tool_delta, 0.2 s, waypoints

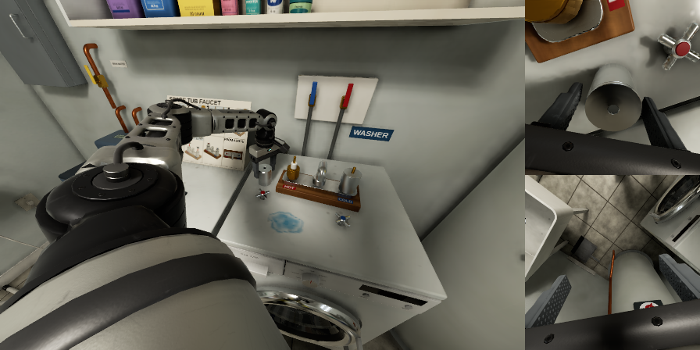R 439 55 -155, 0 100 0, -58 0 82, 110. L 9 420 568, 0 100 0, -78 0 -63, 72. Base. Head 55 38. Camera 475, 0 61 79, 100 0 0

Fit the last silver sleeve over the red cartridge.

L500500500500500500460 B500500500
